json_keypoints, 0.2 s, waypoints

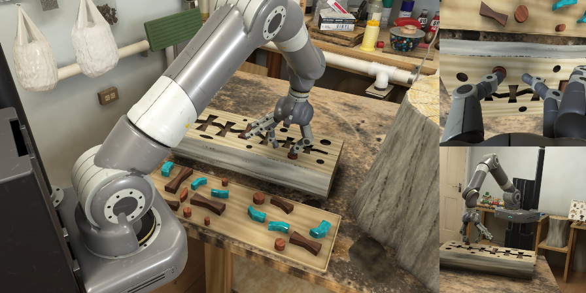R 636 186 148, -5 9 -99, -54 84 11, 37, tips 0 -31 175, 30 121 160, 0 30 179, -30 125 157. Base. Camera -34 -510 794, 43 70 -57, 85 -52 0
{"arm": {"points": [642.1, 175.3, 267.5, 650.9, 162.4, 145.1, 620.2, 210.5, 151.3], "thumb": [0.0, -31.1, 175.1], "index": [30.3, 120.8, 160.4], "middle": [0.0, 29.6, 178.7], "ring": [-30.3, 124.7, 157.1]}, "base": [0.0, 0.0, 0.000]}

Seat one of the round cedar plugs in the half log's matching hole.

{"arm": {"points": [641.3, 180.2, 251.6, 647.6, 170.1, 128.7, 616.0, 218.7, 137.0], "thumb": [0.0, -31.4, 177.0], "index": [30.3, 124.8, 156.5], "middle": [0.0, 29.7, 178.6], "ring": [-30.3, 124.4, 157.5]}, "base": [0.1, 0.0, 0.000]}
